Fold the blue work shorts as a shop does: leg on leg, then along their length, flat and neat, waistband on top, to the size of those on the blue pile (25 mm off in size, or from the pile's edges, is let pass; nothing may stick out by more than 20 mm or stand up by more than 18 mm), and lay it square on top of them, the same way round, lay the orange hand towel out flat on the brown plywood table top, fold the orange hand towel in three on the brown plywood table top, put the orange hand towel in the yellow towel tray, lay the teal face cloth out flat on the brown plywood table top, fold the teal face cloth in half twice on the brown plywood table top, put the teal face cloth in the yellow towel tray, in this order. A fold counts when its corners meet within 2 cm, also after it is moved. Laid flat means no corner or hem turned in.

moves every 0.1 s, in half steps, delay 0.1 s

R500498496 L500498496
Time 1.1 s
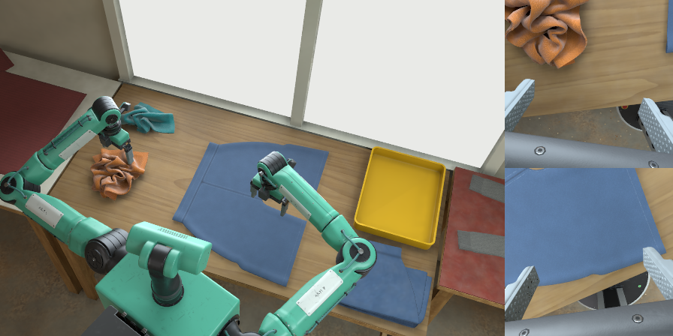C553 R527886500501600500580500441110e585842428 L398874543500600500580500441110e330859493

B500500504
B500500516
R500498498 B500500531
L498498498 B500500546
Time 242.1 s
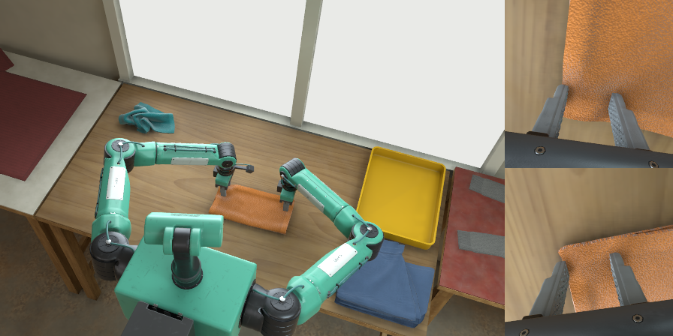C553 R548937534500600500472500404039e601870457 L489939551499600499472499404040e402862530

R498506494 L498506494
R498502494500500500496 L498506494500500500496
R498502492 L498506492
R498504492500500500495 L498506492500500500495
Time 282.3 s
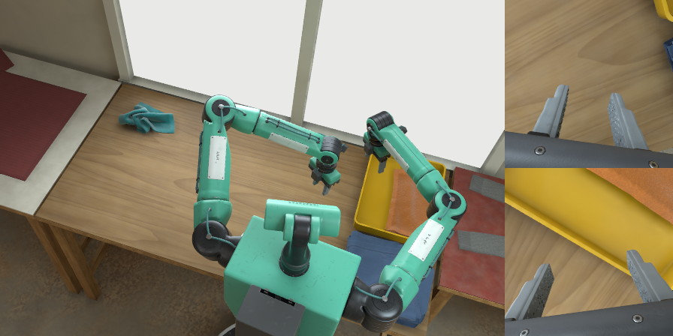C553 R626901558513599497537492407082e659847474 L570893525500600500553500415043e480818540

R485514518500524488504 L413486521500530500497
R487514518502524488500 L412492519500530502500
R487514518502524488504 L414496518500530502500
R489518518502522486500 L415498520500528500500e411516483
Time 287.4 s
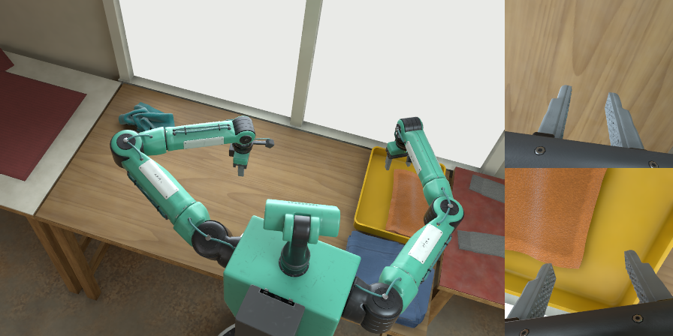C553 R655914563503600497401503485070e662857471 L505891540500600500484500401037e415835516

R548510491506530506496
R552516491504530504500
R554524490502532502497
R558534490500532500500
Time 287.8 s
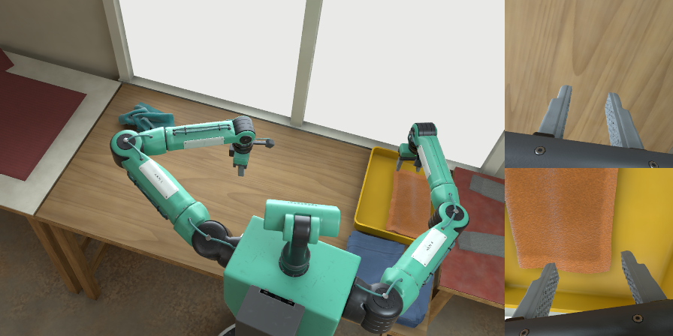C553 R666918562500600500400500509063e665859468 L505891540500600500484500401037e415835516

R558538490500532498500
R550536493500526498500
R540532493500520500497
R526522495500514500500
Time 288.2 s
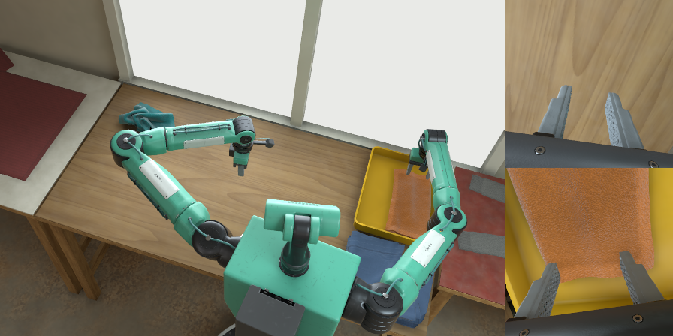C553 R677926561500600499404500528060e664862469 L505891540500600500484500401037e415835516

R518512495502510500500
hold
hold
hold
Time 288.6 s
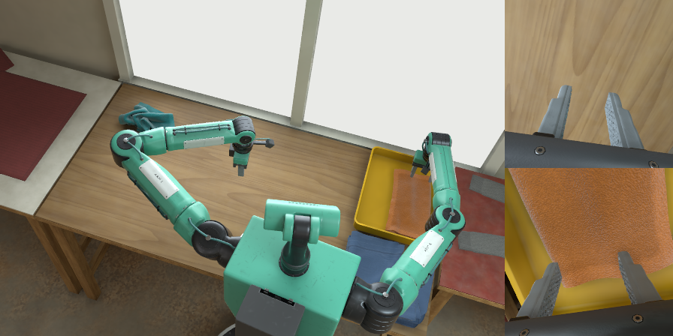C553 R679927561500600500405500532060e664863469 L505891540500600500484500401037e415835516

hold
R494498498500500498496
R486498502500500498486
R472498505498498496500
R462500509498498494483
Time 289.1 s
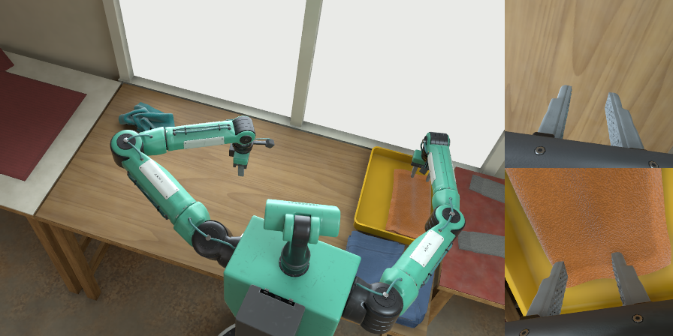C553 R677928562501600500405501532046e663863470 L505891540500600500484500401037e415835516

R452502511498498492500
R450504513498498492486
R454506511498498492500
R464512509498498494500
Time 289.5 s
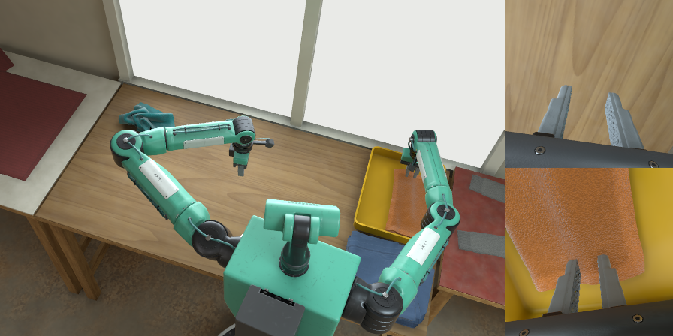C553 R667929565506600498405507530015e659863473 L505891540500600500484500401037e415835516

R478522503
R486530500
R494526498
R496518498
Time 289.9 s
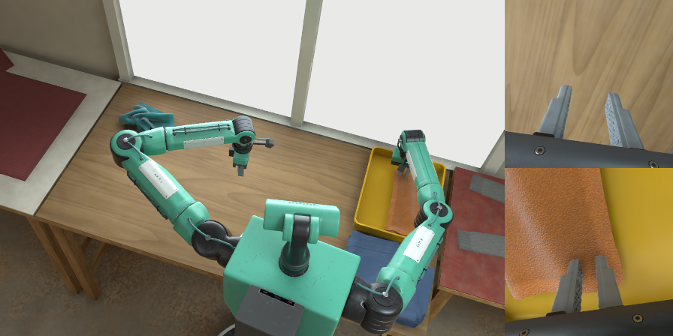C553 R662934566508600497405509530015e655866475 L505891540500600500484500401037e415835516

R498506498500500500497
R500500498500500500509
hold
hold
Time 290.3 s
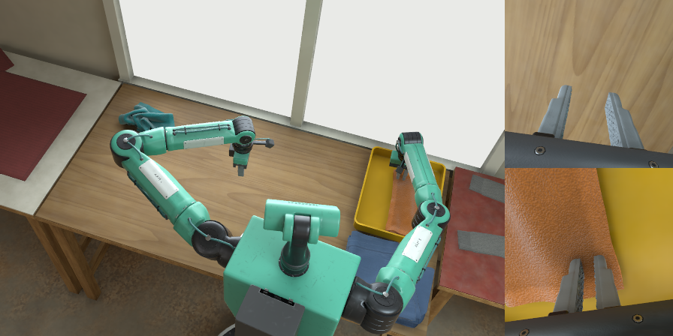C553 R662935567509600497405509530014e655867475 L505891540500600500484500401037e415835516

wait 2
R500500496
R500502496
hold
R500502496
R500504496
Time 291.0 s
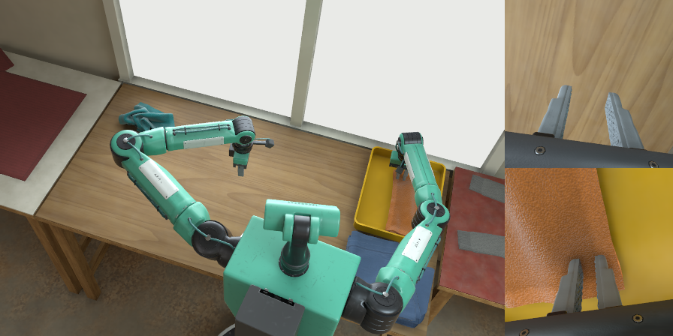C553 R662936567509600497405509530014e655867475 L505891540500600500484500401037e415835516

hold
hold
R502502496
R502504496
hold
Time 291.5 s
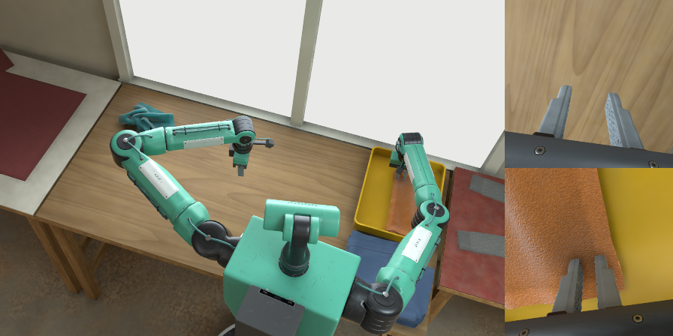C553 R662936567509600497405509530014e654867475 L505891540500600500484500401037e415835516

hold
R504502496502500500508
R508502494502500502516
R512502492502500504500
R512500492502500504508
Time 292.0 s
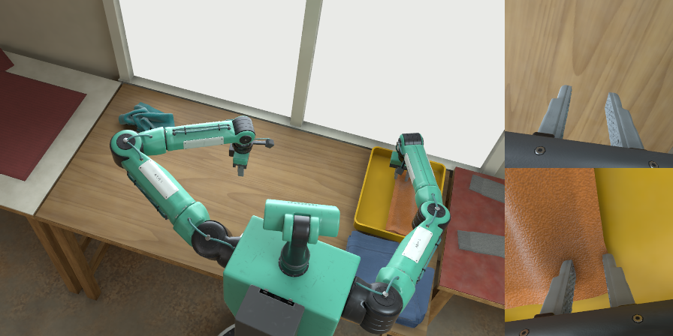C553 R663936566508600498405508530030e656867474 L505891540500600500484500401037e415835516

R510500492500500504500
R510502492500500504508 L500498498
R510502494
R512500494502500502508
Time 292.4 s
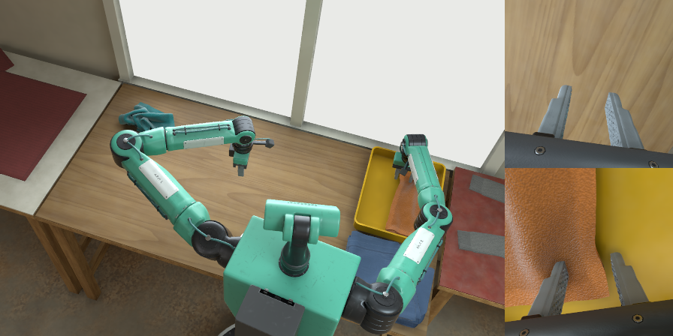C553 R665937566505600498405505530045e657868474 L505891540500600500484500401037e415835516

R510500494
R510500492500500502509
R510500494
R510500494500500502508
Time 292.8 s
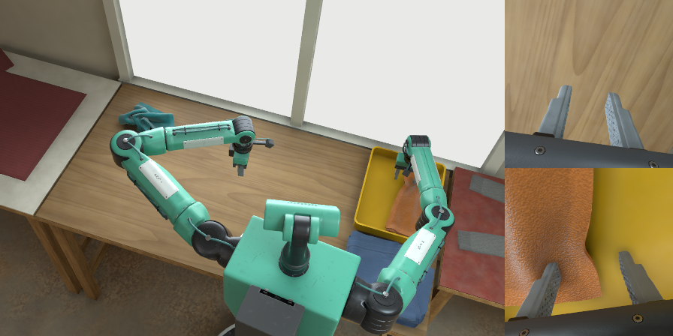C553 R667936565504600499405504530062e658868473 L505891540500600500484500401037e415835516

R510500494
R510500494502500502508
R510500494
R510500492500500502508
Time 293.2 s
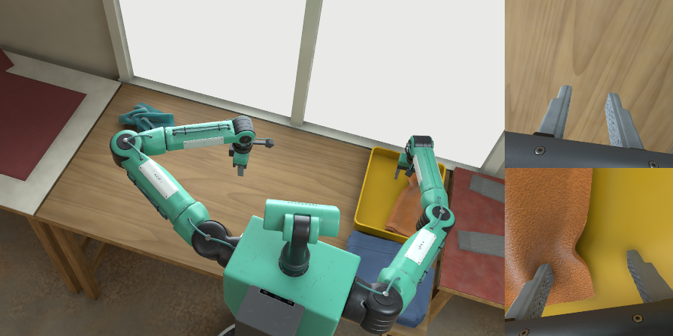C553 R669936565503600499405503530078e659868472 L505891540500600500484500401037e415835516

R510500492
R510500494500500500508
R512500494
R512500494502500502509
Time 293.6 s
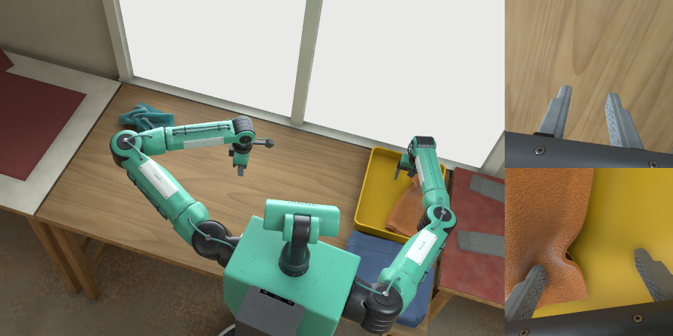C553 R671936564503600499405503530093e659868472 L505891540500600500484500401037e415835516

R512500494
R510500494500500502506
R508500494
R508500494
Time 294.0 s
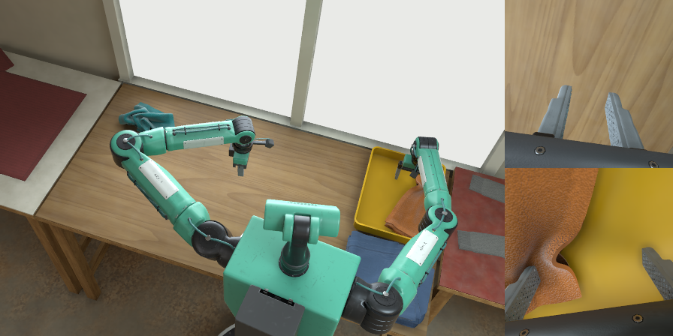C553 R673936563502600499405503530108e660868471 L505891540500600500484500401037e415835516

hold
hold
hold
hold
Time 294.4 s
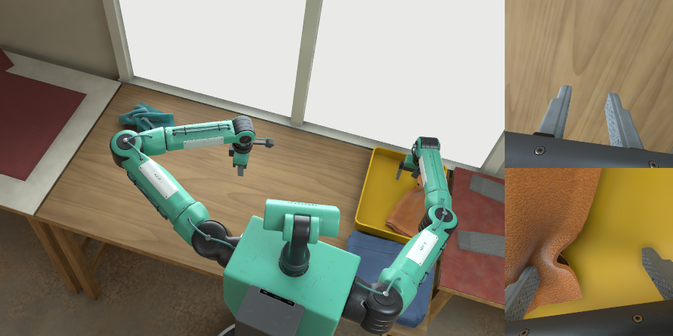C553 R673937563503600499405503530108e660868471 L505891540500600500484500401037e415835516

hold
R500502496
hold
R498502498
R494502498500500500496
R488502500
R484500502502500502492
R480500503
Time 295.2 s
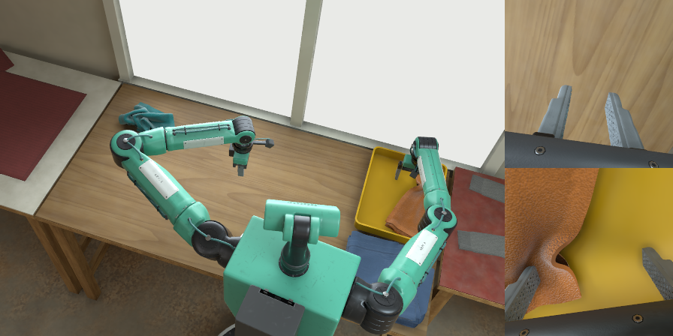C553 R672937564503600499405503530107e659868472 L505891540500600500484500401037e415835516

R480502503500500502489
R478502505
R476500507500500502496
R476502505
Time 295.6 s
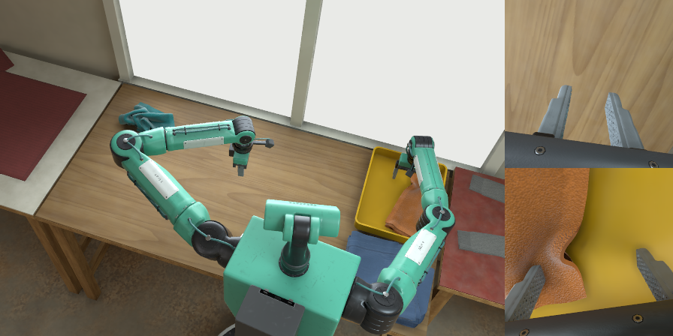C553 R668937565503600499405503530093e658868473 L505891540500600500484500401037e415835516

R476502505502500502495
R476502505
R474502505500500502496
R474502505
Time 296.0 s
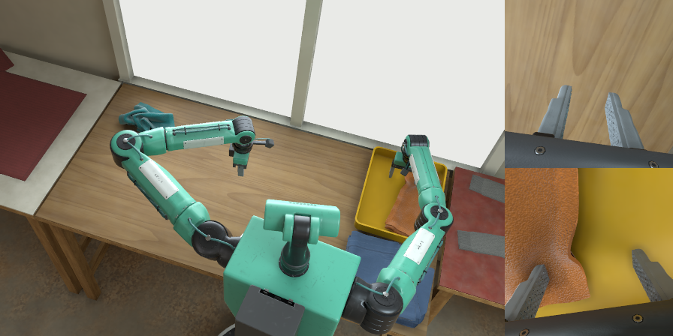C553 R663937566503600499405503530084e656868474 L505891540500600500484500401037e415835516

R474502505500500502496
R476502505
R476502505502498502496
R476502505
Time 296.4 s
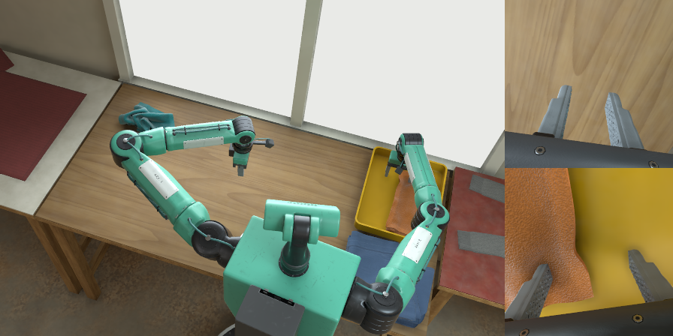C553 R659937568503600500405503530077e654868475 L505891540500600500484500401037e415835516

R476502505500500502497
R478502505
R482502505
R484502502
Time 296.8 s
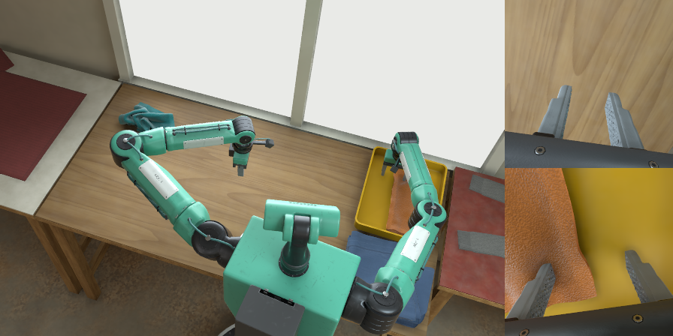C553 R655937569503600499405503530074e652868477 L505891540500600500484500401037e415835516

R488502500
R492502498
R496502498500500502497
hold
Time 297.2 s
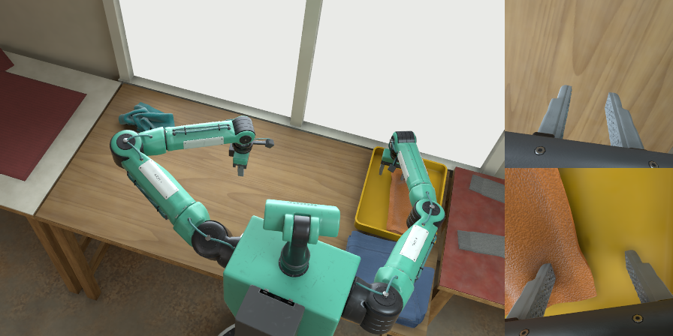C553 R653937570503600499405503530071e651868477 L505891540500600500484500401037e415835516

hold
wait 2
R498494496
R498486496
R498470498
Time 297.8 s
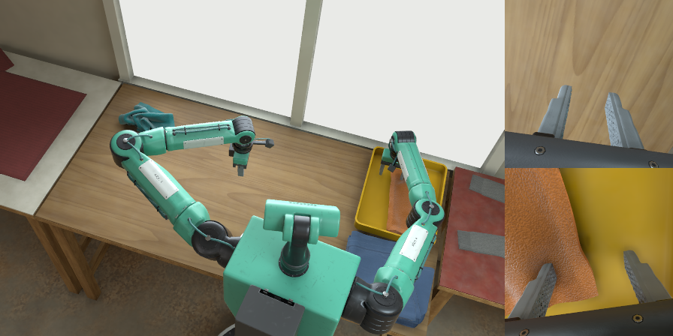C553 R653936570503600499405503530071e652867477 L505891540500600500484500401037e415835516

R500460498502500500500
R506462498506498500500
R518474495508498500500
R540486495510496500500
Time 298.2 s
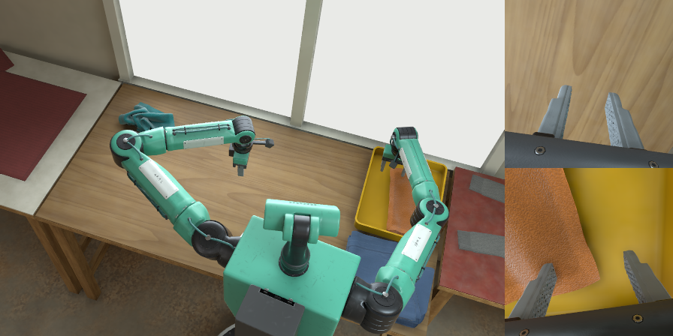C553 R654929570503600502404502529071e656864475 L505891540500600500484500401037e415835516

R558492494512496500500
R568496492512496500500
R562498490510498500500
R546498493508498498500
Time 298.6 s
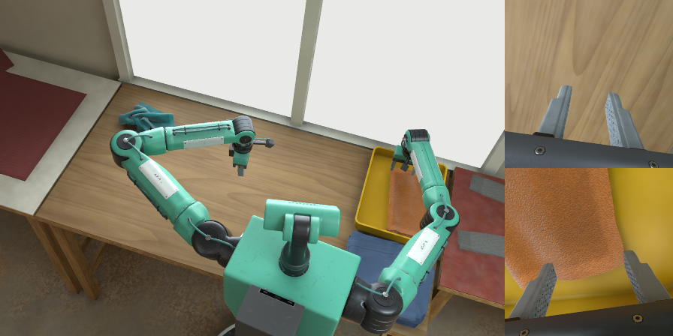C553 R666928569503600509404500527071e662864470 L505891540500600500484500401037e415835516

R528498495
R512498496
R504498496
hold
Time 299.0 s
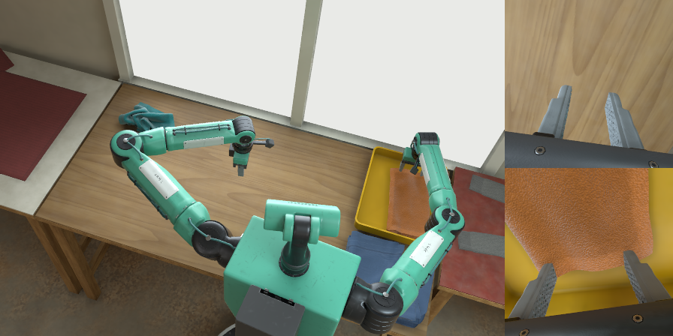C553 R671928569504599512403500526071e664864469 L505891540500600500484500401037e415835516

hold
R494492496 L502500504500502500500
R488482494498500502494 L504504516500504500500e512492510
R478466489496498502500 L509508532500506500500
R464452485494498502492 L513510548500508500497
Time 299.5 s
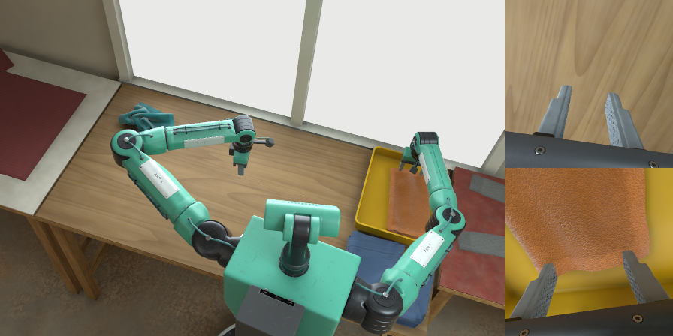C553 R669926568503599511403500526065e664862468 L505892543500600500482500402037e417834517

R448438483490498502500 L518514566500510500500
R436432484488498504493 L520518579502512500496
R428444484488496504500 L522520579502514500500e547496535
R426464486490496504497 L522520573502514500500e547494533
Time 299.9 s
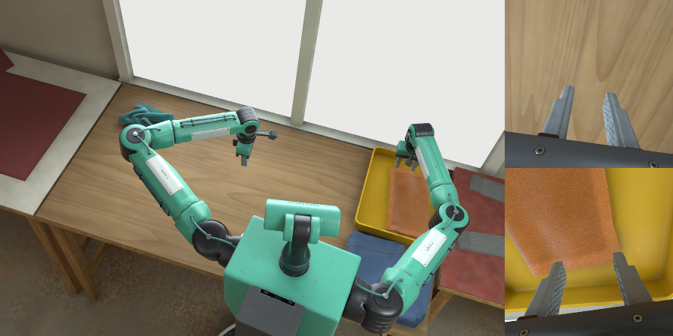C553 R658913565501600504403500524050e664857469 L509896558500600500474500403032e424834524

R424482488 L524518563502512500500
R422492492498498502500 L524516559502510500500
R420498494498496500500 L526516557502508500500
R418500498498496500496 L526518555502508500500
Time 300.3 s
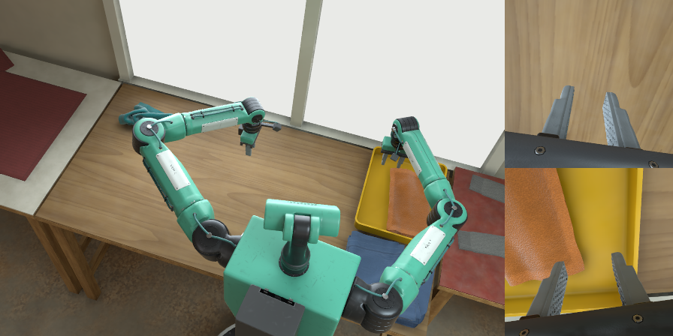C553 R641910563500600501402500522047e662856472 L514900572500600500466500406032e433834530

R414500498 L526518553502508500500
R414500500500498502500 L523516551500508500500e549504525
R412498501 L525514547500508500500e549502523
R408498503500496500495 L527514545502508500497e551504523
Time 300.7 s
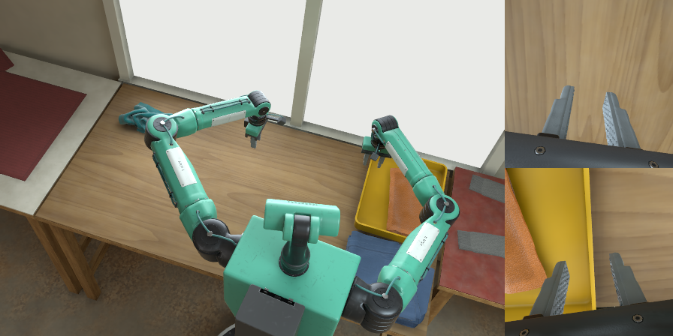C553 R623910564500600500402500520043e656857476 L519904584500600499461499408032e443835535

R408500505 L527516541502508500500
R406500507500496500500 L527516539502510500500
R402502509 L527514535502510500500
R400502511500498500496 L529512531502508500500
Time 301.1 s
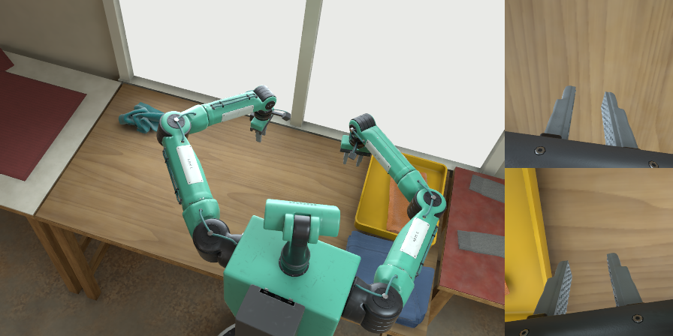C553 R603911565500600500402500518038e645857483 L524908594500600500454500411029e452837539

R398504513502498500500 L529514527500508500500
R398504513502496500500 L527514523500508500500
R412504513 L522510515502506500500
R430502510500498502500 L520506509502506500500
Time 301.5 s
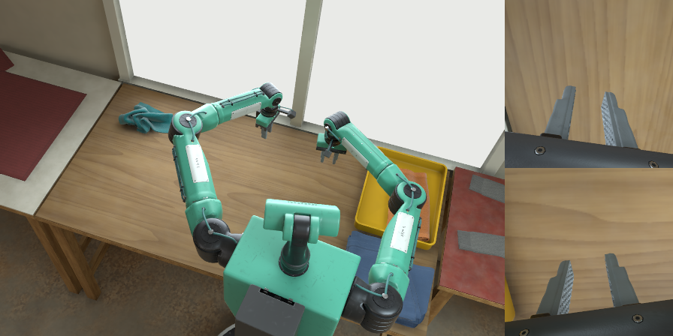C553 R581912568500600500401500516034e630857489 L530912600500600500449499414029e460840541

R452500507 L514502504
R472500503 L510502500
R490498500
hold
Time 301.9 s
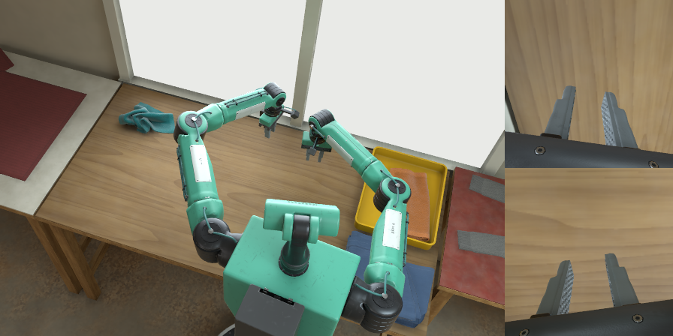C553 R572913570499600500401499515034e623858491 L532913601500600500448500415029e462841542

hold
R502498496
hold
B500504500
B500511501
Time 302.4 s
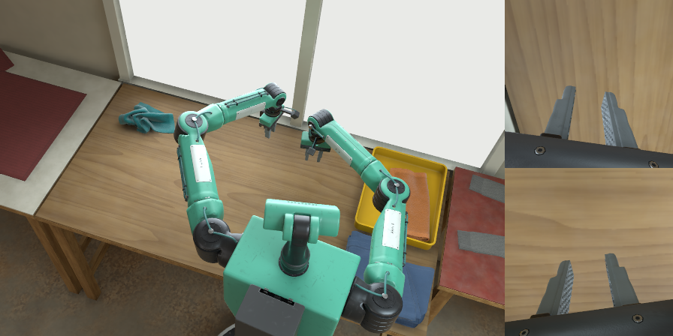C553 R572913570499600500401499515034e623858491 L532913601500600500448500415029e461841542

R498498498 B499519501
B499527502
B499535503
B498543503
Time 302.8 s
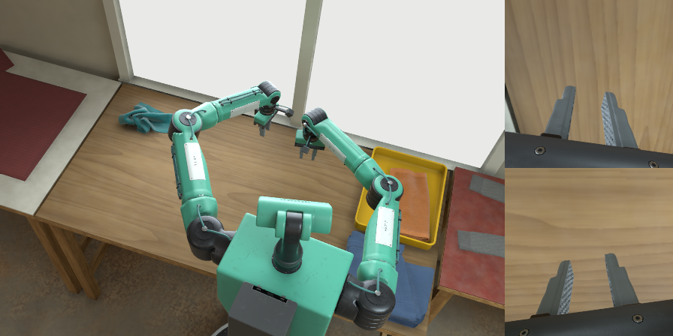C553 R563913573499600500401499515034e612858496 L523913604500600500448500414029e450841546

B498549503
B498554504
B498558505
B497563505
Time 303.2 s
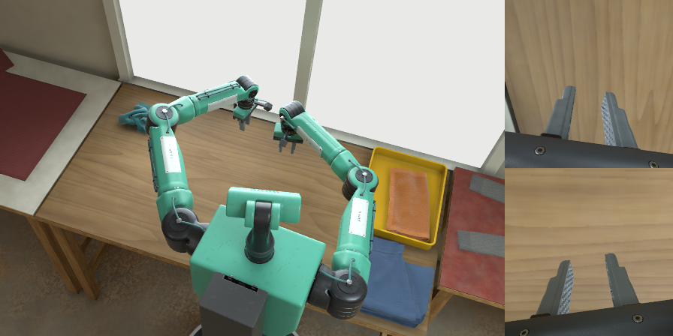C553 R540913582499600500401499514034e590858505 L501913612500600500449500414029e428841553

B497567506
B497570506
B497571506
B497572505
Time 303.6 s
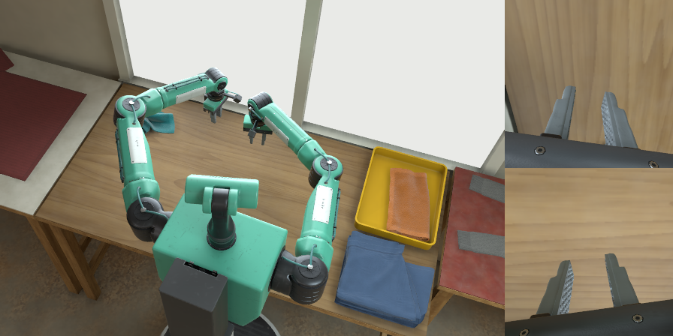C553 R511913592499600500401499512034e561858516 L470913622500600500451500413029e398841561

B497572506
B497570506
B498568506
B498565505
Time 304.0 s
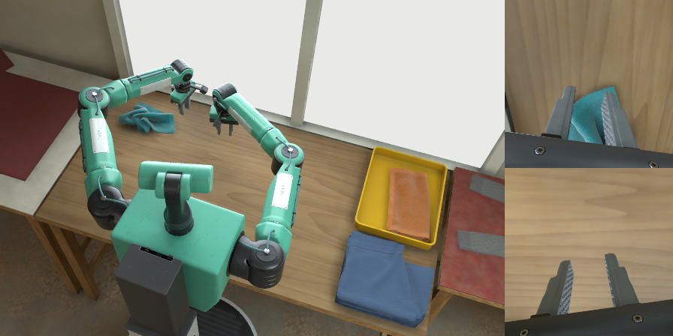C553 R479913603499600500401499510034e531858528 L438913632500600500452500412029e367841570

B498561504
B497556504
B498551504
B498544504
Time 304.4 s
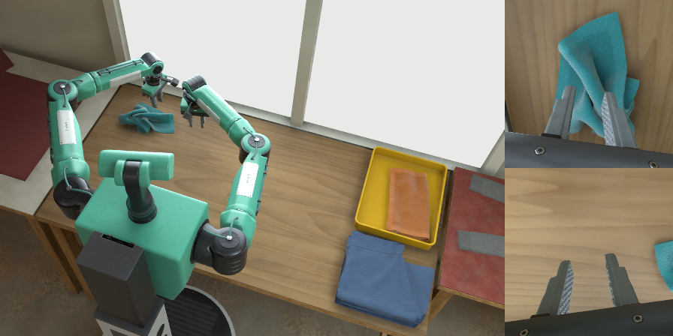C553 R453913611500600500400500509034e507858536 L411913640500600500453500412029e343841577

B499538503
B499531503
B499523502
B499515501
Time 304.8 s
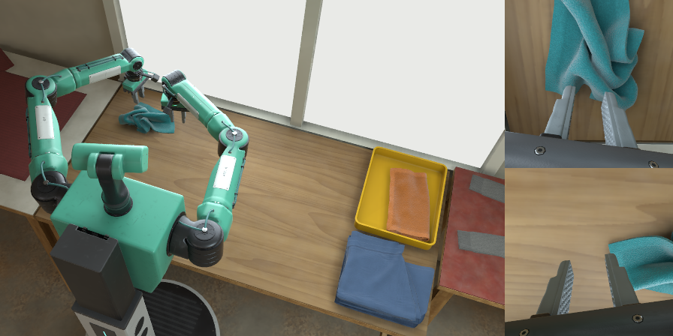C553 R437913616500600500400500508034e494858541 L395913645500600500454500411029e329841580

hold
hold
hold
hold
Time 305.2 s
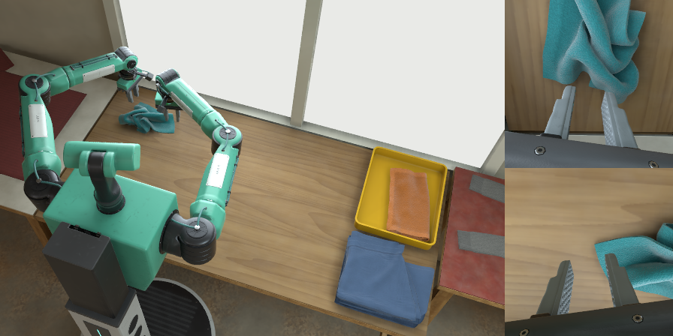C553 R435913617499600500400499508034e492858542 L393913645500600500454500411029e327841581

hold
R496500500 L498500504
R496504504 L502504510
R492512510 L505512522
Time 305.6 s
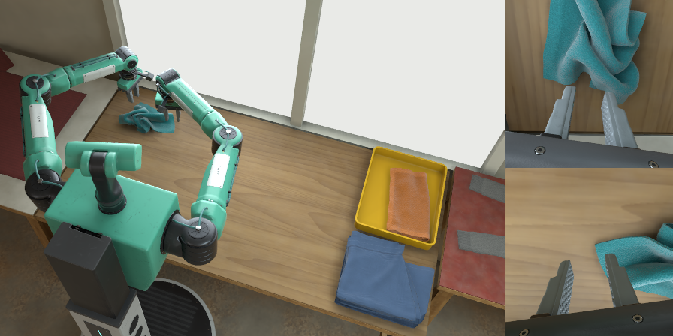C553 R434913617499600500400499508034e490858542 L393913646500600500454500411029e328841581

R486520516 L503520534
R483532521500498500500 L503530542
R481542523 L503538544500500500497
R483546523502498498500 L505544536
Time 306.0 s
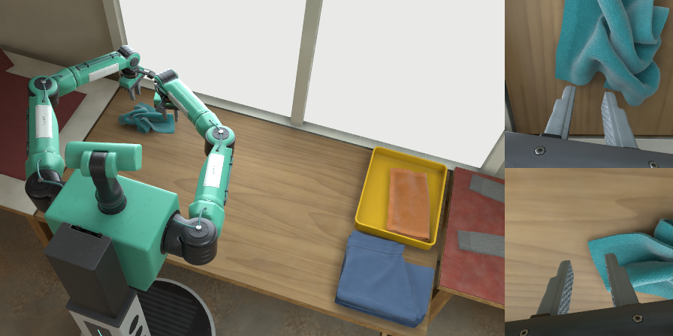C553 R431919621499600499400499507034e481861543 L393919654500600500454500411029e336847584

R487548518502498498500 L505548524
R490554514 L502554512e534536503
R494558510 L500556504e528536503
R498550504 L502550500e526530501
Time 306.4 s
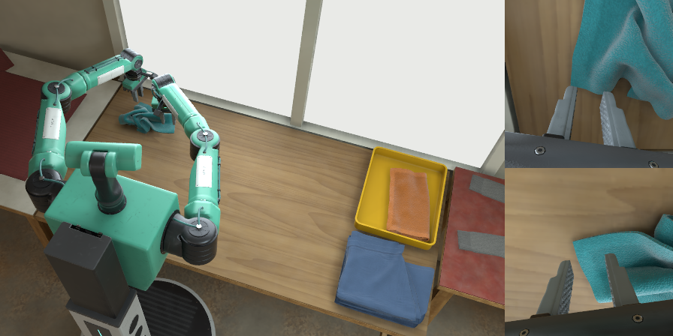C553 R428930626500600500400500506034e468866542 L393930659500600500454500411026e342854585

R502540498 L502540498
R502526494 L502524496
R502514492 L502516494
R502502494
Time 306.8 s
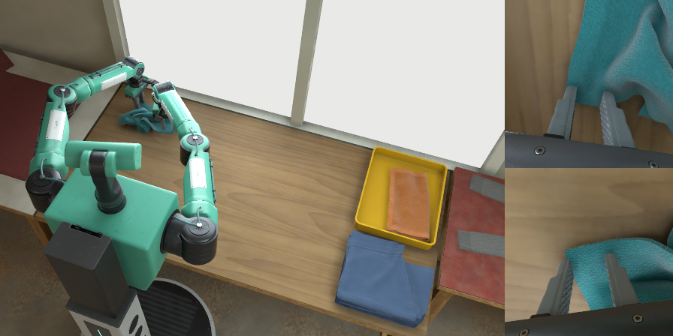C553 R427939627500600500400500506034e463869541 L394939659500600500454500411026e344857584

L500498498
R502498494
R502498494500500500497
hold
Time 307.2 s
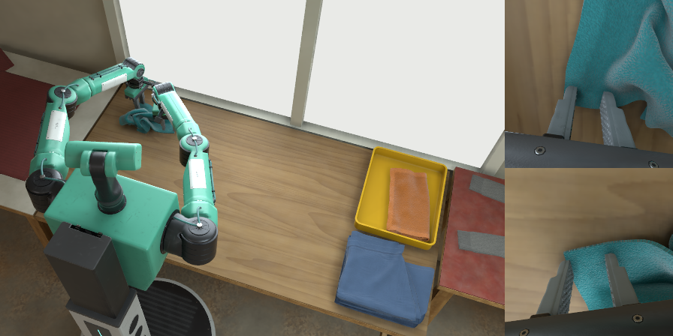C553 R427939627500600500400500506034e463869541 L394939659500600500454500411026e344857584

hold
hold
hold
R504496492
L500496496
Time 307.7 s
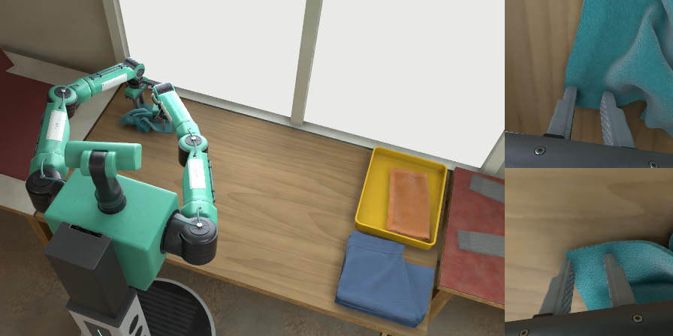C553 R427939627500600500400500506031e463869541 L394939659500600500454500411026e344857585

hold
hold
hold
R500494494
R498492494
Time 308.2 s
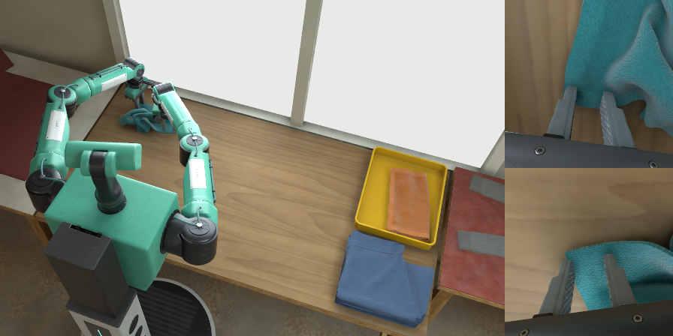C553 R427939627500600500400500506031e463869541 L393939659500600500454500411026e344857584

R496494492
R498498492
hold
R502498494
